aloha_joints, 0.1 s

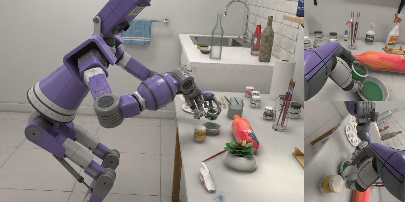R joints 72 65 -22 108 98 -68 -65, 537 -254 116, 45 4 -89, 9 99 10, 38, tips 16 18 124, 23 72 125, 6 71 125, -10 43 55. L joints 89 12 -66 98 2 -68 104, 620 -127 70, 37 -59 -72, -92 -31 -23, 43, tips 15 -15 124, 24 -72 125, 6 -73 125, -10 -43 56. Torso joints 271. Camera 353 -1591 612, -1 95 -32, 100 2 4
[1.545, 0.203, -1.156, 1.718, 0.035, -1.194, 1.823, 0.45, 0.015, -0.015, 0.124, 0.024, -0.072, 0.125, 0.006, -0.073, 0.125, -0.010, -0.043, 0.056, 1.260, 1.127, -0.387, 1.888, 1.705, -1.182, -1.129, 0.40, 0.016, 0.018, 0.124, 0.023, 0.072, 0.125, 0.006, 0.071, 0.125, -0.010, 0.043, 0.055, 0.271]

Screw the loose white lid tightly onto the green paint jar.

[1.430, 0.249, -1.095, 1.829, -0.009, -1.159, 1.940, 0.29, 0.016, -0.036, 0.121, 0.023, -0.062, 0.124, 0.006, -0.063, 0.122, -0.010, -0.043, 0.056, 1.482, 0.968, -0.514, 1.721, 1.747, -1.485, -1.293, 0.24, 0.018, 0.058, 0.110, 0.021, 0.050, 0.119, 0.006, 0.051, 0.117, -0.010, 0.042, 0.056, 0.271]
